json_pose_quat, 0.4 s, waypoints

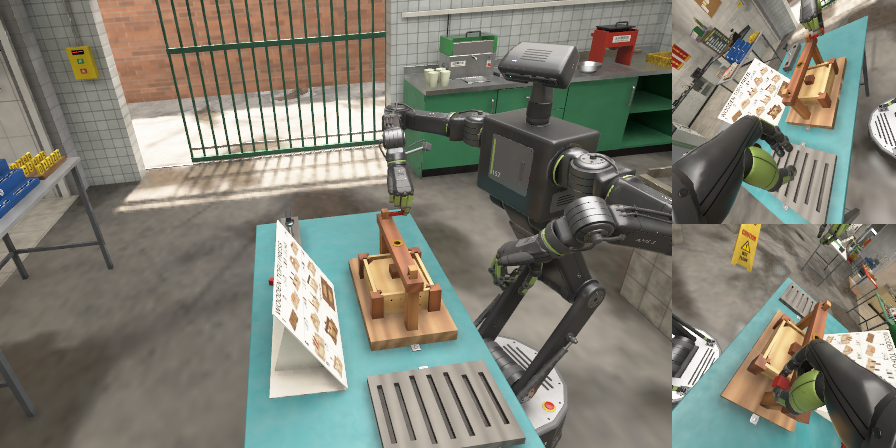R 353 -157 226, -3 -9 -100, 27 96 -10, 5, tips 15 34 124, 15 62 125, 6 45 63, -10 43 56, -22 42 51. L 403 381 310, 1 0 -100, -50 87 0, 19, tips 15 -30 125, 24 -64 126, 6 -64 125, -10 -41 66, -22 -39 59. Base. Camera 997 945 903, -30 -82 -49, -92 38 -6
{"right": {"position": [0.353, -0.157, 0.226], "rotation": [0.011, -0.137, -0.989, 0.048], "gripper": 0.005, "thumb": [0.015, 0.034, 0.124], "index": [0.015, 0.062, 0.125], "middle": [0.006, 0.045, 0.063], "ring": [-0.010, 0.043, 0.056], "little": [-0.022, 0.042, 0.051]}, "left": {"position": [0.403, 0.381, 0.310], "rotation": [0.003, -0.257, 0.966, -0.002], "gripper": 0.019, "thumb": [0.015, -0.030, 0.125], "index": [0.024, -0.064, 0.126], "middle": [0.006, -0.064, 0.125], "ring": [-0.010, -0.041, 0.066], "little": [-0.022, -0.039, 0.059]}, "base": [0.000, 0.000, 0.000]}

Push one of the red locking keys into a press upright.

{"right": {"position": [0.361, -0.158, 0.225], "rotation": [0.011, -0.137, -0.989, 0.049], "gripper": 0.000, "thumb": [0.016, 0.044, 0.121], "index": [0.017, 0.049, 0.121], "little": [-0.021, 0.041, 0.051]}, "left": {"rotation": [0.003, -0.257, 0.966, -0.001], "thumb": [0.015, -0.029, 0.125], "little": [-0.021, -0.039, 0.059]}}
